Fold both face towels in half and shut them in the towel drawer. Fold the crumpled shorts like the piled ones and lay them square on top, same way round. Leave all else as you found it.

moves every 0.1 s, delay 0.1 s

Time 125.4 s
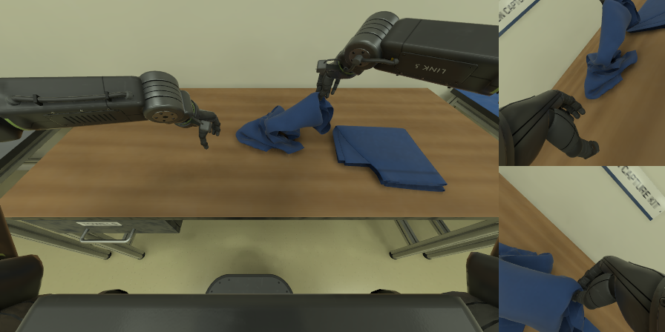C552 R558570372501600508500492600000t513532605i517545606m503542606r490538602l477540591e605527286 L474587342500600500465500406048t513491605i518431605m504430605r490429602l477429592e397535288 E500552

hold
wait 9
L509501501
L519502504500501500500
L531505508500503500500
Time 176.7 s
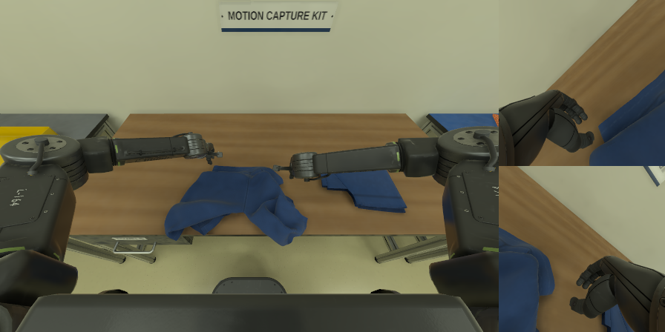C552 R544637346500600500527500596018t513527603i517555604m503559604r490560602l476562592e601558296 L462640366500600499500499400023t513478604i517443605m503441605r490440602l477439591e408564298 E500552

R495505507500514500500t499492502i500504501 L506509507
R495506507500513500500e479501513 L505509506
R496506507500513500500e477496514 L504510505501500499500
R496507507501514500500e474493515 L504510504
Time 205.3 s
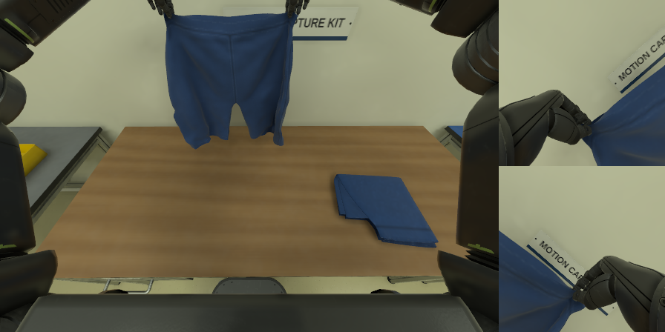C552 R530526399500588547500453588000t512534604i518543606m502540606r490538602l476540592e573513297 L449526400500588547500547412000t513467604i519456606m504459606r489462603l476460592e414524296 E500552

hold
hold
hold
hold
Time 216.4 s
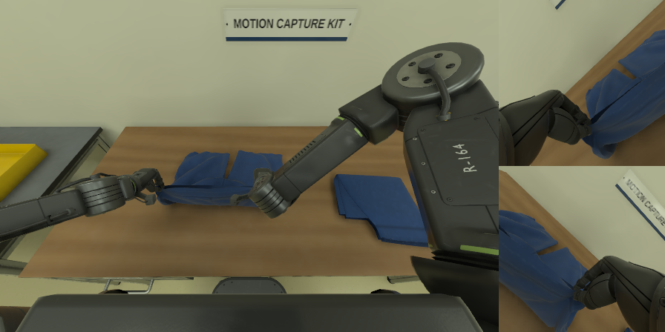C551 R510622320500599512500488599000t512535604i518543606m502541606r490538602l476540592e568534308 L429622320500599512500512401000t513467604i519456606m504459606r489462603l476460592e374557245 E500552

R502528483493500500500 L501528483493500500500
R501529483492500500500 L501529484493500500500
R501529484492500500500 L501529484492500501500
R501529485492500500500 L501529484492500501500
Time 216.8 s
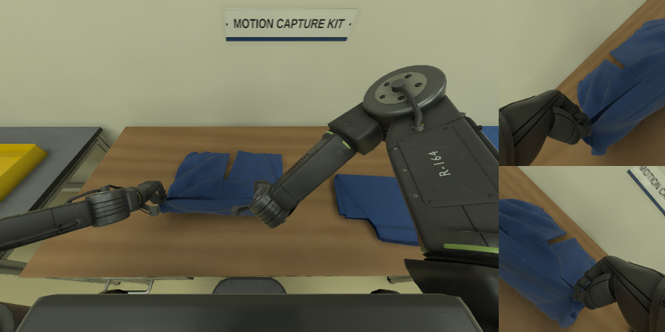C551 R510631314500600504500496600000t512535604i518543606m502541606r490538602l476540592e566541310 L429632314500600504500504400000t513467604i519456606m504459606r489462603l476460592e374558246 E500552

R501527486493500500500 L501527485493500500500
R501525487494500500500 L501525487493500500500
R501521489495500500500 L501520490495500500500
R501516492496500501500i497480490 L501516492496500500500
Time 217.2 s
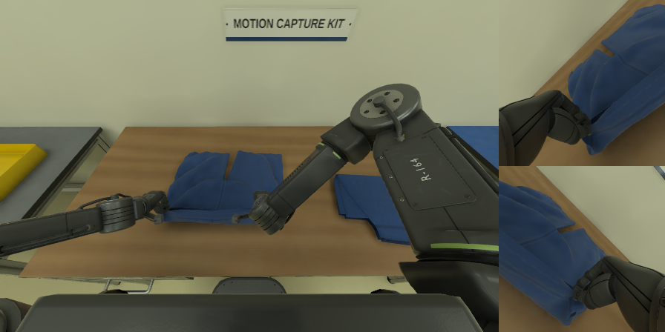C551 R510641310501600497500503600000t512535604i518543606m502541606r490538602l476540592e564548311 L429641309500600496500496400000t513467604i519456606m504459606r489462603l476460592e375560248 E500552

R502509495 L501509495
R502504497
R501501498499500500500 L501500498
hold
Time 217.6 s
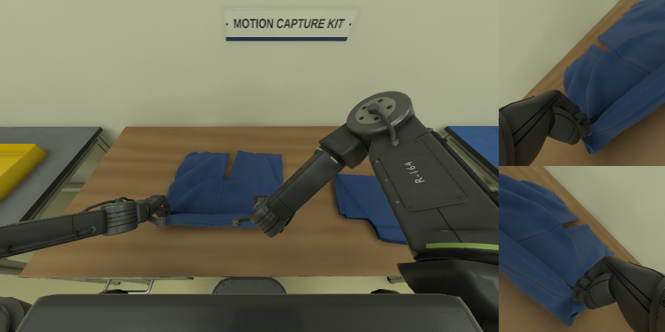C551 R510644308500600494500506600000t513535604i519544606m502541606r490538602l476540592e565552311 L429644308500600494500494400000t513467604i519456606m504459606r489462603l476460592e375561250 E500552

Rm503490494
hold
hold
B496499500
B485497500
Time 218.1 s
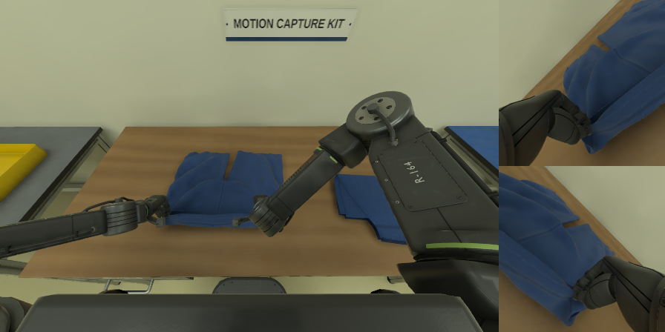C551 R510644308500600493500507600000t513535604i519544606m502541606r490538602l476540592e564552311 L429644308500600494500494400000t513467604i519456606m504459606r489462603l476460592e375561250 E500552

Rm502489494 B469495500
B455493500
B447491501
B445491501
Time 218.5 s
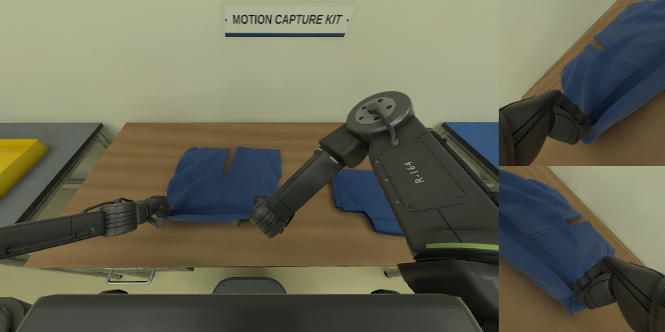C552 R510644306500600493500507600000t513535604i519543606m504541606r490538602l476540592e565552309 L430644306500600493500493400000t513467604i519456606m504459606r489462603l476460592e375561247 E500552

B450492501
B461494500
L500501504499500500500 B477496500
L500501503
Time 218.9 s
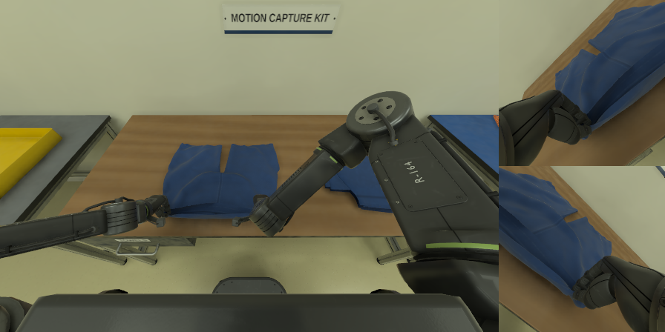C551 R510644309500600493500507600000t513535604i519543606m504541606r490538602l476540592e564552313 L429644309500600494500494400000t513467604i519456606m504459606r489462603l476460592e375561252 E500552

hold
hold
hold
R502498496
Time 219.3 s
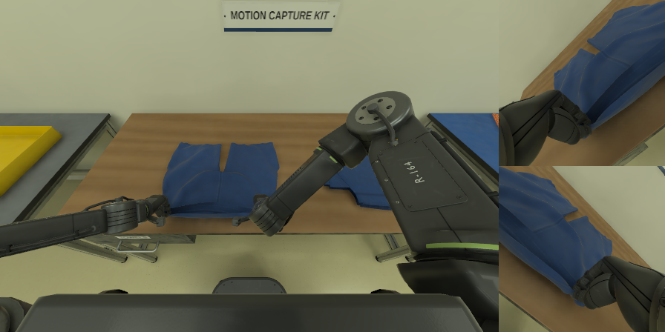C552 R510644308500600493500507600000t513535604i519543606m504541606r490538602l476540592e564552310 L429644308500600493500493400000t513467604i519456606m504459606r489462603l476460592e375561249 E500552

hold
hold
hold
hold
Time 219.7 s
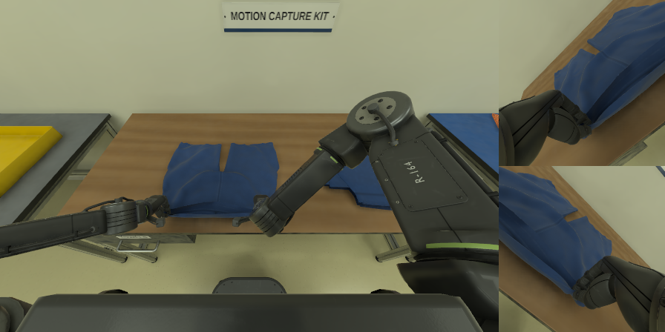C551 R510644308500600493500507600000t513535604i519543606m504541606r490538602l476540592e564552311 L429644308500600493500493400000t513467604i519456606m504459606r489462603l476460592e375561250 E500552

hold
R501499498
L501499498
R501503498 L501503498
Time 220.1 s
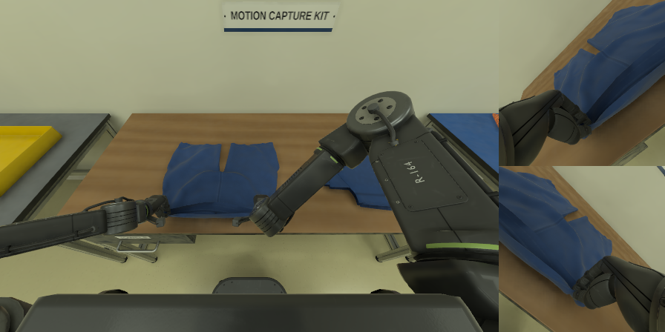C552 R510644308500600493500507600000t513535604i519543606m504541606r490538602l476540592e564552311 L429644308500600493500493400000t513467604i519456606m504459606r489462603l476460592e375561250 E500552

R501508498 L501508498
R501515496 L501514497
R501519495 L501519496
R501521495 L501521495
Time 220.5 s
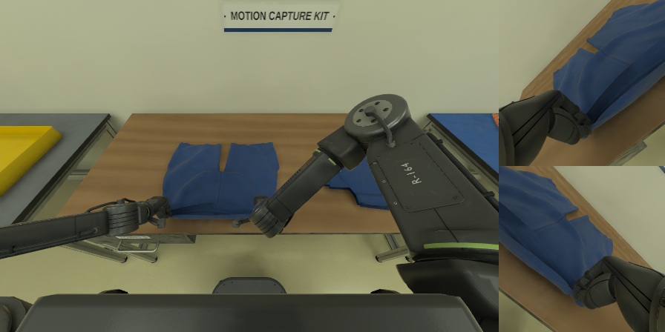C551 R510646307500600493500507600000t513535604i519543606m504541606r490538602l476540592e564554311 L429646307500600493500493400000t513467604i519456606m504459606r489462603l476460592e375562251 E500552

R501520496 L501520495
R501517496 L500516496
R501513497 L501513497
R501508497
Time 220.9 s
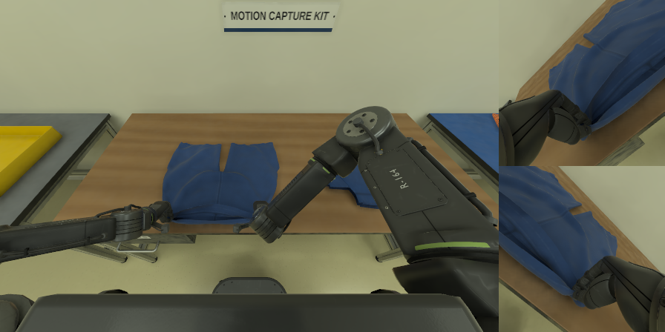C551 R510653306500600493500507600000t513535604i519543606m504541606r490538602l476540592e562560311 L429653306500600493500493400000t513467604i519456606m504459606r489462603l476460592e376564253 E500552

hold
hold
hold
hold
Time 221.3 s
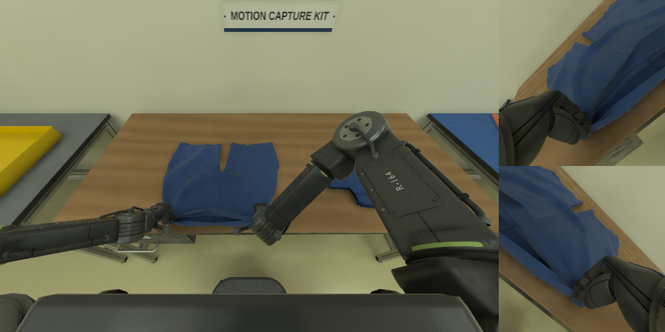C551 R510655306500600493500507600000t513535604i519543606m504541606r490538602l476540592e562561311 L429655306500600493500493400000t513467604i519456606m504459606r489462603l476460592e377565254 E500552

hold
R501500500 L501500499
hold
L501500500
R501500500
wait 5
R501502497 L501502496
R501505494 L501504494
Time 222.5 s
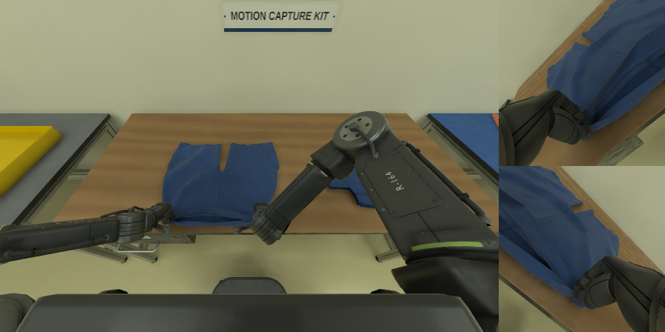C551 R510655306500600493500507600000t513535604i519543606m504541606r490538602l476540592e562561311 L430655306500600493500493400000t513467604i519456606m504459606r489462603l476460592e377565255 E500552

R501507493 L500506493
R500507493 L500506493
R501505494 L500505494
hold
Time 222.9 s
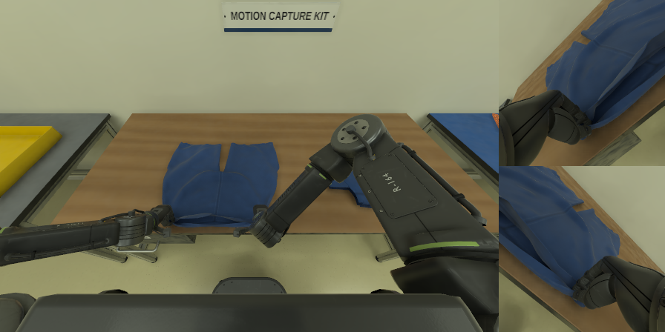C551 R510657305500600493500507600000t513535604i519543606m504541606r490538602l476540592e561563311 L429657305500600493500493400000t513467604i519456606m504459606r489462603l476460592e377566255 E500552

hold
hold
R501502499
hold
hold
hold
R501500499
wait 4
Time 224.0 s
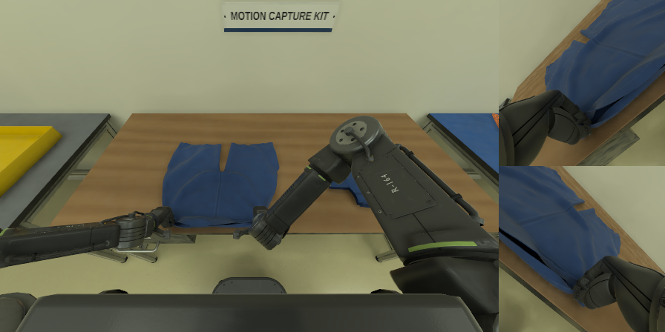C551 R510657304500600493500507600000t513535604i519543606m504541606r490538602l476540592e561564311 L429658304500600493500493400000t513467604i519456606m504459606r489461603l476460592e377566254 E500552

R501500499
hold
hold
hold
R501500499
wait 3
Rt504529484i497481491m500489494 Lt504470484i497520490
Rt502519491i498490495m499496496r499506501l499505501 Lt502480490i498512494m499503496r499495500l499495501
Rt500499498i499506500m499510500r499513501l499514501 Lt500499498i499496499m499490500r499487501l499488501
Rt500487500i499509499m500515499r500519500l500518500 Lt500511500i499487499m499487499r499482500l500483500
Rt500484501i499514499m501514499r500514500 Lt499514501m500485500r501486500
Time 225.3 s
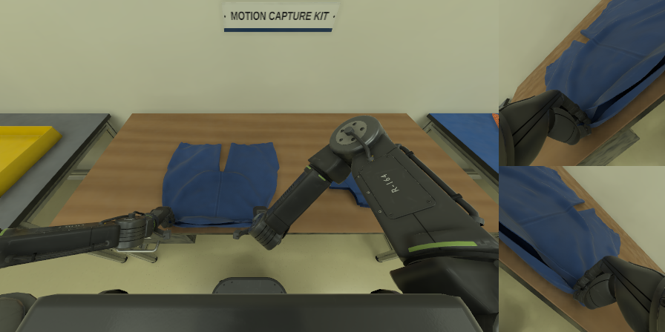C551 R510657304500600493500507600000t512535603i519545606m503544606r489543603l475545593e561564311 L429658304500600493500493400000t513466603i519455606m503457606r489457603l476455592e377566254 E500552

Rt500485502i499513499m501514500r501509499l501506499 Lt500515502i499486499m501486499r501491499l501493499
Rt500494501i499512499m501510500l501504499 Lt500507501i499490499m501490499l501495500
Ri500505500m500507500 Lt500501500m501493499
Ri500499501m500503500r500501500 Li499496500
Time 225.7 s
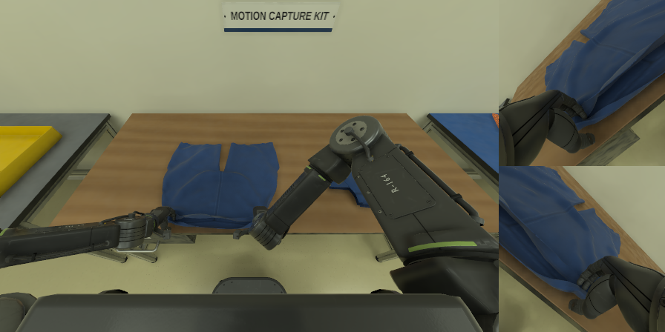C551 R510657304500600493500507600027t513520605i517560605m504560605r490557602l476558592e561564311 L429658304500600493500493400028t513481605i517440604m504440605r489442602l476442592e377566254 E500552

Rt500501500i501497501m499498501 Li500499501
Rm500496501 Li500500501m500500501
Ri500498500m500496500 Li500502501m500501501
Ri500499500 Lm500502501
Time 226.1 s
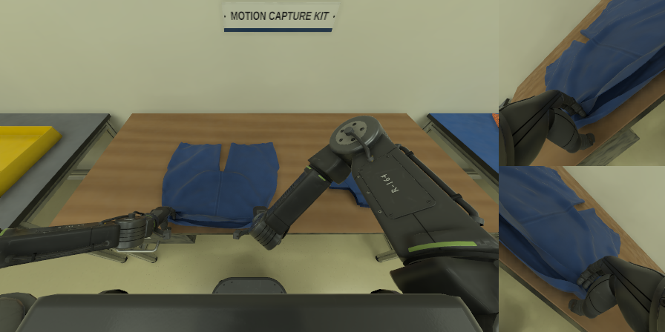C551 R510657304500600493500507600027t513520605i518559605m503561605r490558602l477560591e561564311 L429658304500600493500493400029t513479604i517438605m504437604r489442602l477440592e377566254 E500552

Li500502500m500503500
Li500502500
Li500502500m499503500
Li500502500
hold
R501499499
R505498496499500500500 L498496496499500501500m500501500
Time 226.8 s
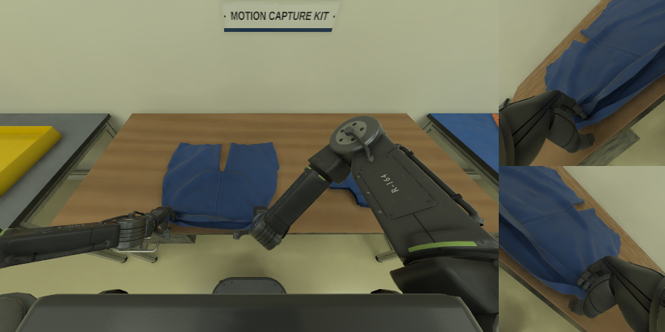C551 R510657304500600493500507600025t513521605i518558605m504559605r490558602l477560591e561564311 L429658304500600493500493400025t513479604i517442605m503442605r489442602l477440592e377566254 E500552

R510495493498500500500 L493491492498500501500
R512489491497500500500 L492484491
R511481492 L492477491497500500500m501500500
R508474495498500500500 L495472494
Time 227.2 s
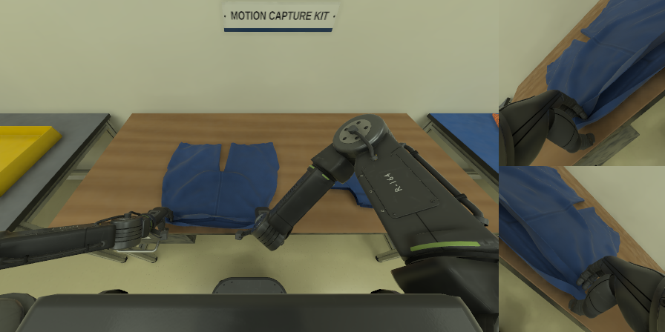C552 R512656302500600491500509600025t513521605i518558605m504559605r490558602l477560591e563563311 L428656302499600492500492400024t513479604i517442605m503443605r489442602l477440592e376564251 E500552

R505470498 L498468497i500500501m500499500
R502468500 L500467500m500499500
R500468502 L501468502
R500472502 L501472502i500500499
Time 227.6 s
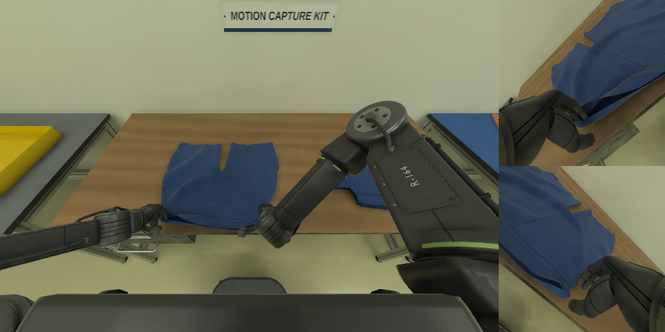C551 R514647301500599490500510599025t513521605i518558605m504559605r490558602l477560591e567555311 L426646301500599490500490401025t513479604i517442606m503442605r489442602l477440592e374560244 E500552

R500477501 L501477502
R500485500 L501484501i500500499
hold
hold
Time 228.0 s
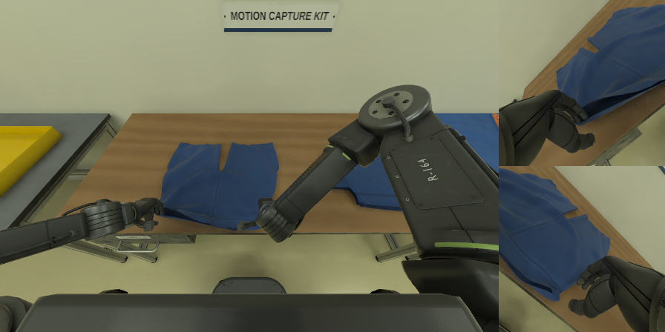C551 R514639302500599489500511599025t513521605i518558605m504559605r490558602l477560591e568548310 L426638302500599489500489401025t513479604i518442605m504441605r489442602l477440592e373558240 E500552

Lm499501500
hold
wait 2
L502505497498500500500
L504511494496500500500m500501499
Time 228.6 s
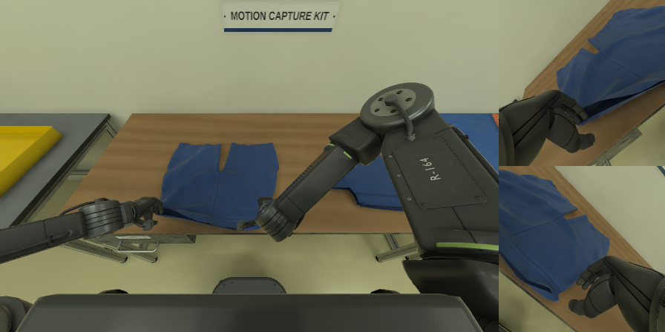C551 R514638302500599489500511599025t513521605i518558605m504559605r490558602l477560591e568548310 L426637302500599489500489401025t513479604i518442605m503441606r489442602l477440592e373558240 E500552

L506516492495500500500m500502499
L506518491494500500500
L506518491494500500500m501501500
L506517492495500500500r500499500
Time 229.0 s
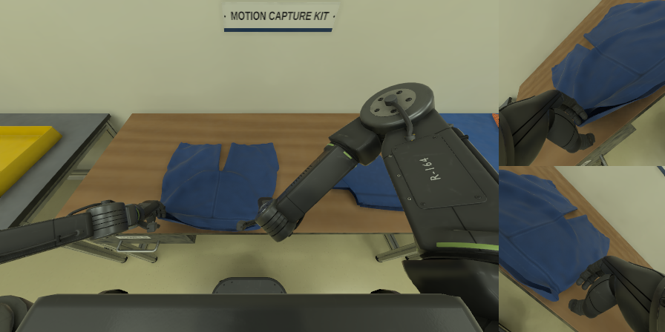C551 R514638302500599489500511599025t513521605i518558605m504559605r490558602l477560591e568548310 L427642300500599484500484401024t513479604i518442605m503442605r489442602l477440592e374559243 E500552

R501499499 L505512494496500500500
hold
hold
Lr500501500
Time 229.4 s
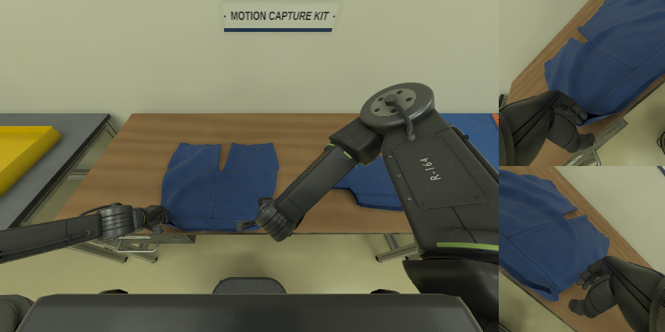C551 R514638302500599489500511599025t513521605i518558605m504559605r490558602l477560591e568548310 L429646298500598479500479402024t513479604i518442605m504443605r489441602l477440592e374561247 E500552

Lm499500500
hold
Lt500501501i500498501m500499501
Lt500507501i501491502m500494501r500504498l500501499
Lt500518502i501480502m501484502r501518487l502512496
Lt500526500i502476500m501475501r502523472l505524483
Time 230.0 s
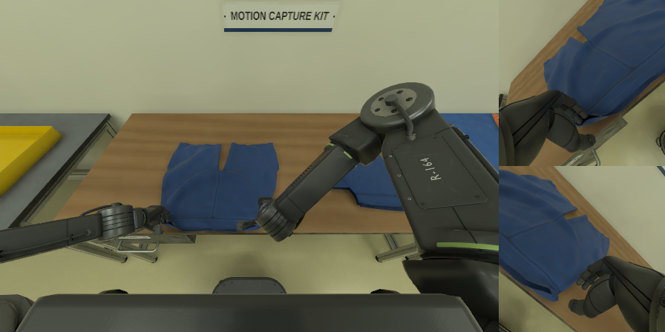C551 R514638302500599489500511599025t513521605i518558605m504559605r490558602l477560591e568548310 L429647298500598479500479402032t512483605i518437607m503440606r489444601l477441592e374561247 E500552

Lt500525497i502478497m502474499r502520461l506525469
Lt500516497r501507468l503515464
Lm501491498r500501481l501505477
hold
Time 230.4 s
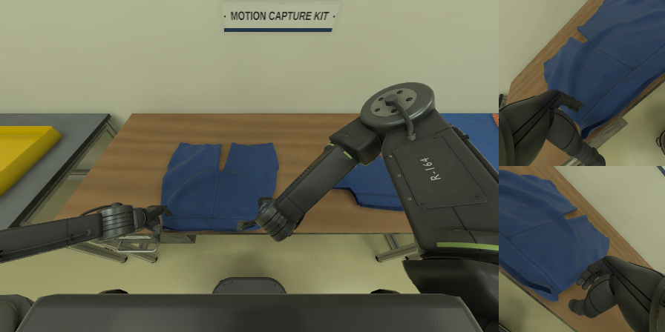C551 R514638302500599489500511599025t513521605i518558605m504559605r490558602l477560591e568548310 L429647298500598479500479402081t512509604i520414605m505412606r491466560l482468557e374561247 E500552

hold
R509499506t500502500i500499500r500499500l500499500 L505495506501500500500t500490501i500504500m500506500r500500498l500499497
R519499513t500507499i500497500m500499500 L510491515503500500500t500488501i500510500m500511500
R531498523501500501500t500502500i500499500m499500500 L516486528504500500500t500487501i500510500m500512500
